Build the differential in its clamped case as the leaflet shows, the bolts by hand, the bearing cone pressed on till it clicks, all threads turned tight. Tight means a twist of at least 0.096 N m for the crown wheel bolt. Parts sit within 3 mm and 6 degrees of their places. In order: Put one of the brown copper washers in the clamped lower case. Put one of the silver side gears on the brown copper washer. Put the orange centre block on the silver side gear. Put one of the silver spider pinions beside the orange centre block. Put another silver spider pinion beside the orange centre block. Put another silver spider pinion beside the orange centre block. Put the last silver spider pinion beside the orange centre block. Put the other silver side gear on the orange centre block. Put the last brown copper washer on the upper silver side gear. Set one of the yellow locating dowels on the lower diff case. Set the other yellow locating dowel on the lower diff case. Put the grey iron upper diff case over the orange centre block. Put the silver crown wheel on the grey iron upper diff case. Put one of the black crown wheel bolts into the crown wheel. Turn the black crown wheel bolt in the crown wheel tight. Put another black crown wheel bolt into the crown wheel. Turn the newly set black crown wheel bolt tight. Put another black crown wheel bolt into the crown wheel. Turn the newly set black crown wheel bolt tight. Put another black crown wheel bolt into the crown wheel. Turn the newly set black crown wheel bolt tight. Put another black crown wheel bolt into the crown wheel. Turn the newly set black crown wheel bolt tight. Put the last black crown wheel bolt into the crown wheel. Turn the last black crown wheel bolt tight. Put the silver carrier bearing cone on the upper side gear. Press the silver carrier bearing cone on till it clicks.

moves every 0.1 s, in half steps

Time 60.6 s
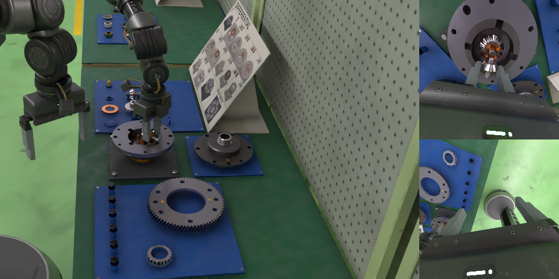C533 R436668495500600500425500434110e394581453 L478722593500600500558500581035e449626640

L497504500
L499510501
L499512501
L499512501
L500508500
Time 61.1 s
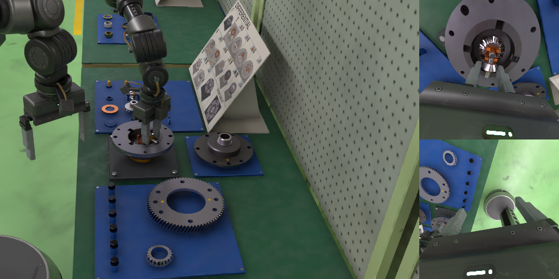C533 R436668495500600500425500434110e394581453 L478724593500600500559500581035e449628640

hold
hold
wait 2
L500500500500500500510
L500500500500500500509
hold
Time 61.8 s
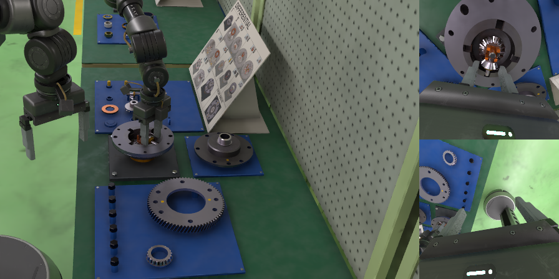C533 R436668495500600500425500434110e394581453 L478725593500600500559500581044e449628640

hold
hold
hold
L500476500
L500454506500504500500
L501450531500526500500
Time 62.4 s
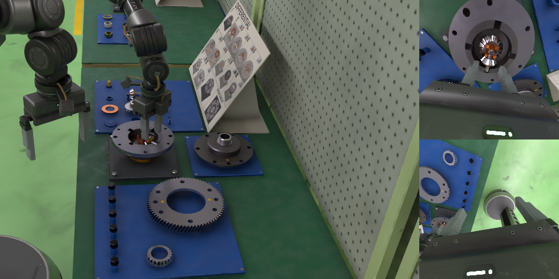C533 R436668495500600500425500434110e394581453 L478719594500600500561500579044e449625641

L501468558500550500503
L504486580500568500500
L507496588499576501500
L506500591499580501500
L504502588500580500500
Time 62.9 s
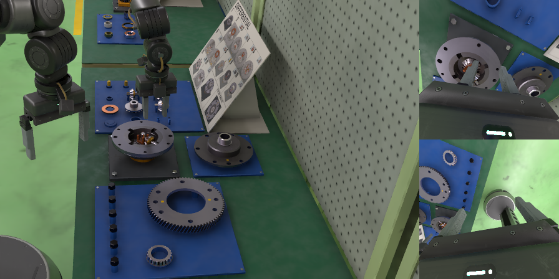C533 R436668495500600500425500434110e394581453 L479716615500600500596500528047e449617658

L504502588500580500500
L504500591500580500500e489486569
L505500590500580500500e488494570
L505502590500580500503e486502569
L505502590500580500500e483508571
